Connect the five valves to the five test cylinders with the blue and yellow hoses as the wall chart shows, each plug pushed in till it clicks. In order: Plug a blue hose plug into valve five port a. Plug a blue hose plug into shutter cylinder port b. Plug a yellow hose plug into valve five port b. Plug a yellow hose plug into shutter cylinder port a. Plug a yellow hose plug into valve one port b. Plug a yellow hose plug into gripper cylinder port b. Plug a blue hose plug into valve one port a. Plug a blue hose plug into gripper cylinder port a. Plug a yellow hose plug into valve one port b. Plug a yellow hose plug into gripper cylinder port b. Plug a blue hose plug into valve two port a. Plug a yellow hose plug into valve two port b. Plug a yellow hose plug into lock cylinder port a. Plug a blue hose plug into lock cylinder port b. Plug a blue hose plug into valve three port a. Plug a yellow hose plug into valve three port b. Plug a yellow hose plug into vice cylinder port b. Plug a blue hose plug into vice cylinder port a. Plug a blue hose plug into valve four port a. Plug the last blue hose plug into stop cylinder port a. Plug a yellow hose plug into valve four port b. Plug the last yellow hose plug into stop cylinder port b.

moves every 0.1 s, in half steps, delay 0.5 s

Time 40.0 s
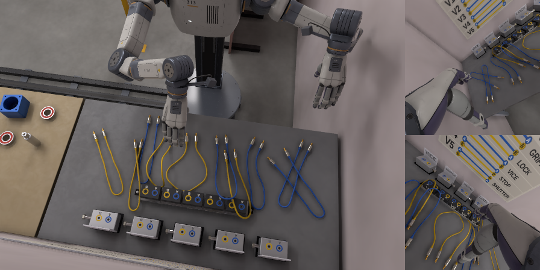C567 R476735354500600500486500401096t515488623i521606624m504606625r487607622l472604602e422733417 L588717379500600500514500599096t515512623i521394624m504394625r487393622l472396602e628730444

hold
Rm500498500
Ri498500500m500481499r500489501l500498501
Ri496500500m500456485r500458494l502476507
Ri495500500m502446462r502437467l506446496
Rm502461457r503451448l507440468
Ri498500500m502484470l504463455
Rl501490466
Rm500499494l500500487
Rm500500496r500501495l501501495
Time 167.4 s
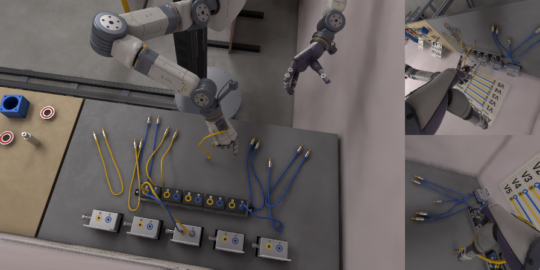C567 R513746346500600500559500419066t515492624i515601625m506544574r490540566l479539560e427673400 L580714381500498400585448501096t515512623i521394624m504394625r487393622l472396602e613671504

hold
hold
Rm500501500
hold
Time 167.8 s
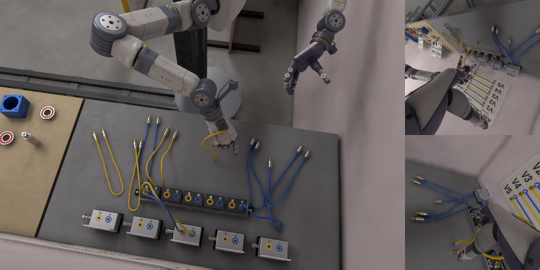C567 R513746346500600500559500419065t515492624i515601625m507543575r490540566l479539560e427673400 L580714381500498400585448501096t515512623i521394624m504394625r487393622l472396602e613671504

Lm500501500
Li498500500m500515500r500508501l500502501
Rm500500499 Li496500500m500547485r500538496l502520507
Li495500500m501554465r502562471l505551498
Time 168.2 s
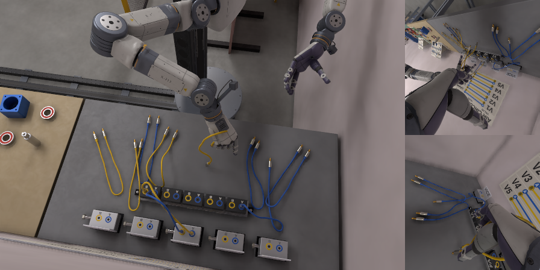C567 R513746346500600500559500419065t515492624i515601625m506543575r490540566l479539560e427673400 L580714381500498400585448501096t515512623i521394624m504394625r487393622l472396602e613671504

Lm502539454r502552450l507561471
Li498500500m502516466r503524452l505539452
Ll502512465
Ll500499484
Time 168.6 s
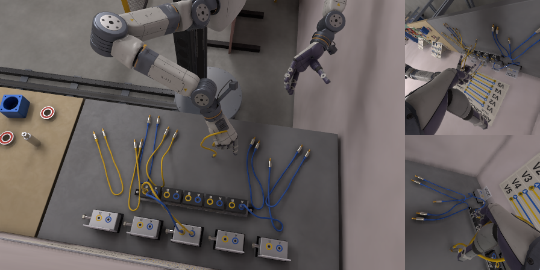C567 R513746346500600500559500419066t515492624i515601625m506544575r490540566l479539560e427673400 L580714381500498400585448501096t515512623i521394624m504398625r487395622l472396603e613671504

hold
R502500500m500499500 Lm500500499l500499497 B500500499
R504500500 L502500502
R506500501 L506500503 B500500498
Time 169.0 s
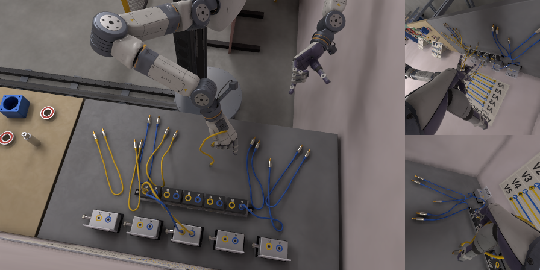C567 R513746346500600500559500419066t515492624i515601625m506544574r490540566l479539560e427673400 L580714381500498400585448501072t515512623i516396624m506455580r490460575l479462577e613671504

R508498501 L508500505500498500500 B500500496
R512498501500498500500 L510500505 B500500494
R516500499500496500500 L509500507500496500500 B500500493
R518500501500496500500 L513500509 B500500492
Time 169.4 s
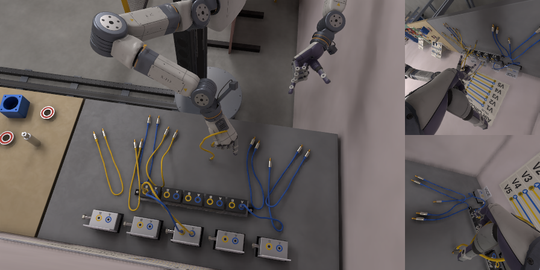C567 R513746346500600500558500419066t515492624i515601625m506544574r490540566l479539560e427673399 L580714381500498400585448501072t515512623i515394624m506456575r490460566l478461561e613671504

R522500502500496500500m500501500 L515500511500496500500 B500500491
R524500502500496500500 L519500513500496500500 B500500490
R528500504500496500500 L521500513500496500500 B500500489
R530500504500494500500 L523500515500494500500 B500500487
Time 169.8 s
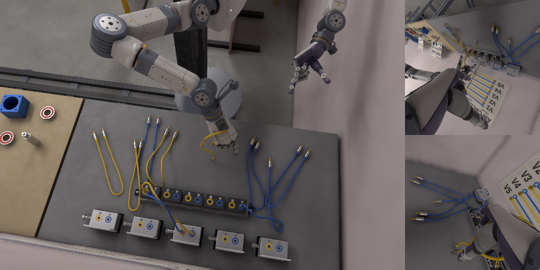C567 R513746346500600500558500419065t515492624i515601625m506543574r490540566l479539560e426674399 L580714381500498400585448501072t515512623i515394624m506456574r490460566l478460560e614671504

R532500503500494500500 L525498515500494500500 B500500486
R534500503500494500500 L525500517500494500500 B500500484
R538500503500494500500 L528500519500494500500 B500500484
R542500502500492500500m500499500 L530500520500492500500 B500500483
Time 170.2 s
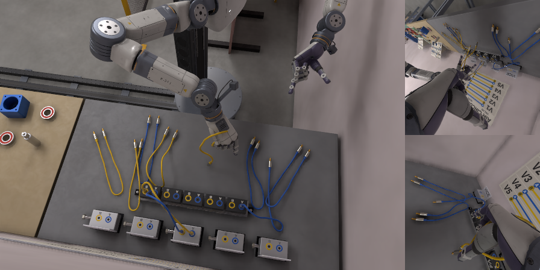C567 R514746346500600500558500419066t515492624i515601625m506544574r490540566l479539560e425676398 L580714381500498400585448501072t515512623i515394624m506456574r490460566l478460560e616671504

R542500504500492500500 L532500520500492500500 B500500482
R544500505500492500500 L532500522500492500500 B500500480
R546500505500492502500 L535500523500492500500 B500500480
R548500504500492502500 L535500525500492500500 B500500479
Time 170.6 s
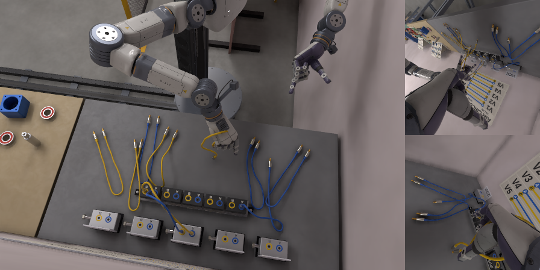C567 R514746346500600500558500419066t515492624i515601625m506544574r490540566l479539560e423681396 L581714381500498400585448501072t515512623i515394624m506456574r490460566l478460560e618671504

R550500503500492500500 L537500524500492500500 B500500479
R550500505500490500500 L540500525500490500500 B500500477
R551500506500490500500e551612465 L538500527500490500500 B500500477
R551500505500490500500m501501501e563604467 L539500528500492500500 B500500477
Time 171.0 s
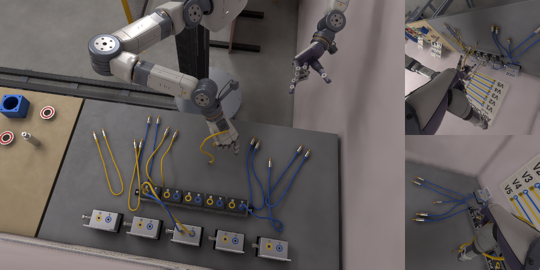C567 R514746346500600500559500419065t515492624i515601625m506543574r490540566l479539560e421690393 L581714381500498400585448501072t515512623i515394624m506456574r490460566l478460560e621672503

R555500505500490500500 L542500527500490500500 B500500477
R555500507500490500500 L542500527500490500500 B500500476
R558500507500490500500 L543500528500490500500 B500500475
R558500506498490502500m499500500 L544500529500490500500 B500500475
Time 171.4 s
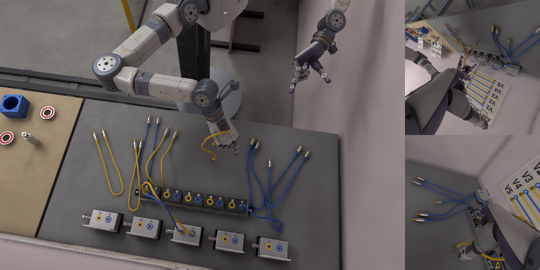C567 R514746346500600500559500419065t515492624i515601625m506543574r490540566l479539560e421709390 L581714381500498400585448502072t515512623i515394624m506456574r490460566l478460560e624673503

R558500505498490502500 L540500529500490500500 B500500476
R557500507500490500500m499499500 L541500530500490500500 B500500476
R557500506500490500500 L543500529500490500500 B500500475
R557498507500490500500 L544500528500490500500 B500500475
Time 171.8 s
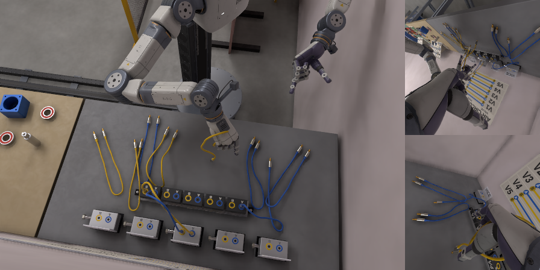C567 R514746346501600501559500419066t515492624i515601625m507544575r490540566l479539560e425727389 L581714382500498400585448502072t515512623i515394624m506456574r490460566l478460560e628673502

R557498506500490500500 L541500529500490500500 B500500475
R556500507500490500500 L542500530500490500500 B500500475
R554500507500490500500 L540500528500490500500 B500500476
R554500506500490500500 L540498527500490500500 B500500476
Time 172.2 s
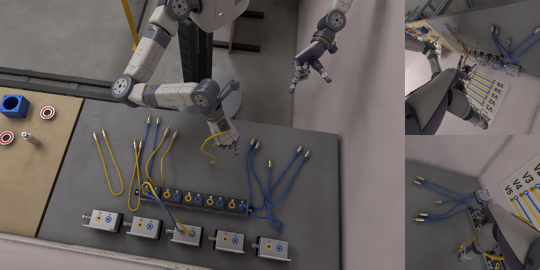C567 R515746346500600500559500419066t515492624i515601625m506544575r490540566l479539560e429734389 L581714382500498400585448502072t515512623i515394624m506456574r490460566l478460560e631674501

R553500505500492500500m501500500 L539500527500490500500 B500500477
R551500505500492500500 L539500526500490500500 B500500478
R552498506500492500500 L538502526500492500500 B500500478
R550500506500490500500 L537498524500492500500 B500500479
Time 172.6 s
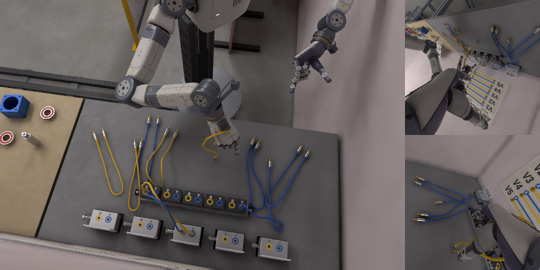C567 R515746346500600500559500419065t515492624i515601625m506543575r490540566l479539560e431737390 L581714382500498400585448502072t515512623i515394624m506456574r490460566l478460560e634675500

R547500504500490500500 L536500524500492500500 B500500479
R543500503500492500500 L534500522500492500500 B500500480
R544498504500494500500 L531500521500492500500 B500500481
R542500505498494501500m499500499 L530500521500492500500 B500500482
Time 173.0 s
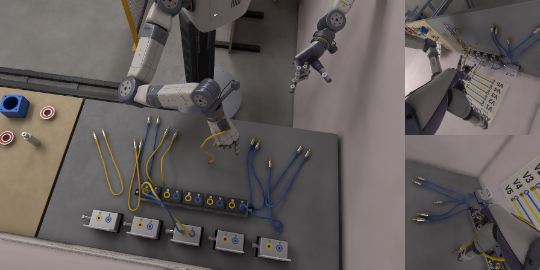C567 R515746346500600501559500419065t515492624i515601625m507543574r490540566l479539560e433738391 L581714382501498400585448502072t515512623i515394624m506456574r490460566l478460560e636675500

R538500504498492501500 L529500519500492500500 B500500483
R536500504500492500500 L528500520502494499500 B500500484
R533498503499494498500 L524500517500494500500 B500500485
R531500504499496498500 L522498516500494500500 B500500487
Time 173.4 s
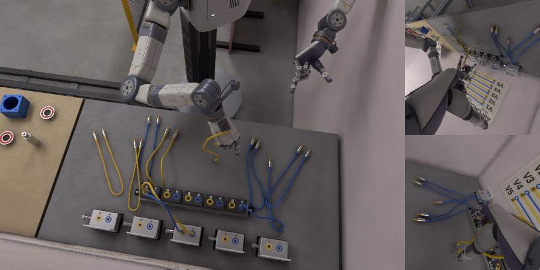C567 R515746346500600501559501419065t515492624i515601625m507543574r490540566l479539560e434739392 L582714382500497400585448502072t515512623i515394624m506456574r490460566l478460560e637676499

R529500503500496500500 L521500514500494500500 B500500487
R527500503500496500500m500500501 L520500512500496500500 B500500489
R522498502500496500500 L518502511500496500500 B500500490
R520500502500496500500 L515500510 B500500491
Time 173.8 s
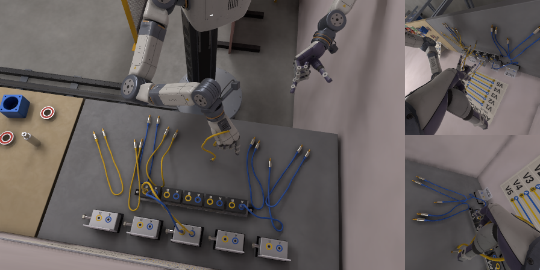C567 R515746346500600500559501420065t515492624i515601625m506543574r490540566l479539560e435739394 L582714382501498400585448502072t515512623i515394624m506456574r490460566l478460560e638675499

R517500502500496500500m501500500 L512500509500496500500 B500500492
R513500502 L509500507 B500500494
R510500501500498500500 L508500505 B500500496
R507500500 L507500503 B500500497
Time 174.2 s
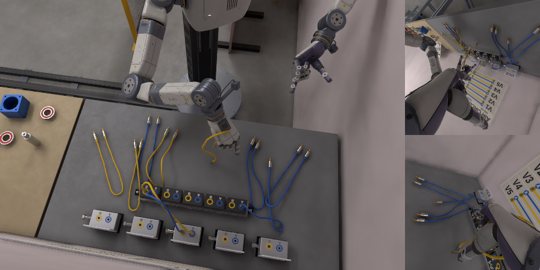C567 R515746346500600500559500419065t515492624i515601625m506543574r490540566l479539560e435739395 L582714382501498400585448502072t515512623i515394624m506456574r490460566l478460560e639676498

R505500501 L504500502
hold
hold
Rm499500500
